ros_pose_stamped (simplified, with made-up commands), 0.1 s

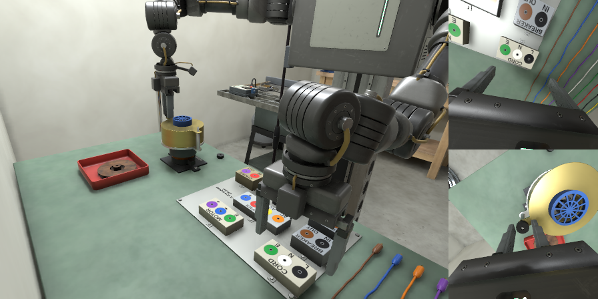R 439 -424 1010, 0 0 -100, 34 94 0, 34. L 641 153 959, 0 0 -100, 0 100 0, 110. Base. Camera 956 277 1253, -69 -60 -40, -67 74 3
right_pose: {position: {x: 0.4394, y: -0.4244, z: 1.0100}, orientation: {x: -0.174, y: -0.985, z: 0.000, w: 0.000}}
right_gripper: {position: 0.0340}
left_pose: {position: {x: 0.6406, y: 0.1533, z: 0.9592}, orientation: {x: 0.000, y: -1.000, z: 0.000, w: 0.000}}
left_gripper: {position: 0.1100}
base: {forward: 0.0000, left: 0.0000, turn_left: 0.000}

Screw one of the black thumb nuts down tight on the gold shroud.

right_pose: {position: {x: 0.4381, y: -0.4246, z: 1.0098}, orientation: {x: 0.020, y: -1.000, z: 0.000, w: 0.000}}
left_pose: {position: {x: 0.6404, y: 0.1533, z: 0.9594}, orientation: {x: 0.000, y: -1.000, z: 0.000, w: 0.000}}
base: {forward: -0.0002, left: 0.0000, turn_left: 0.000}
